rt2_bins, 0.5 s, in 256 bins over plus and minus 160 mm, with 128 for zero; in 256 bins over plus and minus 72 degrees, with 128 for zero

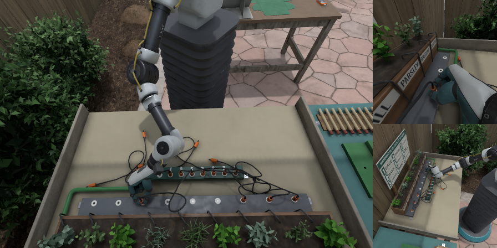R 307 -740 51, 42 -49 -77, -75 -66 1, 1, tips 17 35 124, 17 57 125, 7 45 63, -10 43 56, -22 42 51. Base. Camera 553 -738 758, -39 41 -83, 76 64 -4

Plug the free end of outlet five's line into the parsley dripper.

0 130 128 135 128 128 128 244 128 104 137 125 152 139 128 128 128 128 128 128 128 128 128 128 128 128
